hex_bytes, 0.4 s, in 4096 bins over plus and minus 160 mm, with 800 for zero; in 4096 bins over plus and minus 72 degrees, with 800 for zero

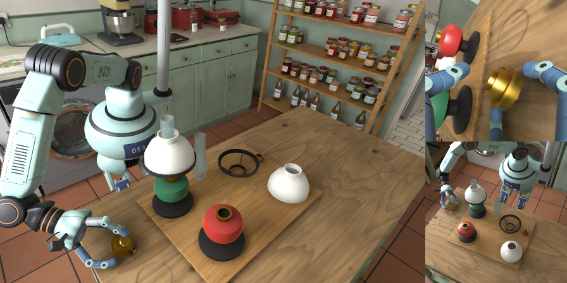R -211 595 395, 93 35 -10, -35 94 4, 73, tips 0 -45 146, 39 22 147, -39 22 146. Base. Camera 633, 2 58 82, 100 -4 0

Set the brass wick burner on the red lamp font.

8048048038008008009378008008007897BF8008847BE7FF800800800
